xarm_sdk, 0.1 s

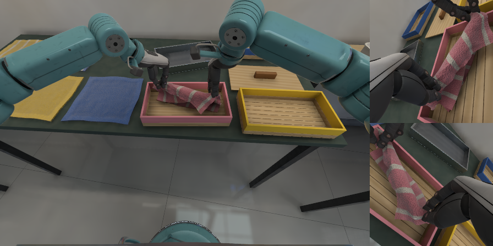R 548 -90 120, -29 0 -96, 96 0 -29, 0, tips 15 42 124, 22 56 127, 5 45 123. L 605 85 102, 0 0 -100, -71 70 0, 0, tips 14 -39 125, 22 -52 126, 4 -55 125. Base. Head 0 55. Camera 184 0 469, 57 0 -82, 0 -100 0
right.set_servo_cartesian([547.5, -89.7, 119.6, -163.2, -0.1, 89.9])
right.set_gripper_position(0)
right.move_thumb(15.5, 41.8, 124.1)
right.move_index(22.2, 55.6, 126.7)
right.move_middle(4.7, 44.6, 123.5)
left.set_servo_cartesian([605.4, 84.7, 102.1, 179.9, -0.1, -134.5])
left.set_gripper_position(0)
left.move_thumb(13.7, -38.8, 125.0)
left.move_index(21.6, -52.2, 126.1)
left.move_middle(3.9, -55.4, 124.6)
base.move(0.0, 0.0, 0.0)
head.move(0.1, 54.9)

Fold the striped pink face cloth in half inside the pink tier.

right.set_servo_cartesian([543.6, -89.9, 116.0, -162.2, -0.1, 89.9])
right.move_thumb(17.1, 59.9, 116.6)
right.move_index(20.0, 39.5, 120.3)
right.move_middle(4.4, 42.8, 122.1)
left.set_servo_cartesian([604.2, 84.6, 101.7, 180.0, 0.0, -135.1])
left.set_gripper_position(2)
left.move_thumb(19.3, -71.6, 109.2)
left.move_index(18.8, -29.8, 115.1)
left.move_middle(4.1, -46.9, 120.4)
